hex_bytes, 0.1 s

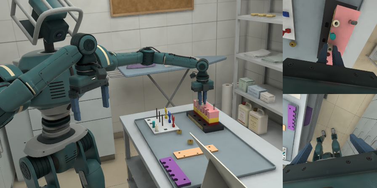R -177 344 854, 0 100 0, -62 0 -79, 110. L 295 595 1496, 0 100 0, 97 0 25, 15. Base. Camera 1573, -2 33 94, 100 6 0

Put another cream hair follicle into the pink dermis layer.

80080080080080080000080080181E800800800EBF800800800
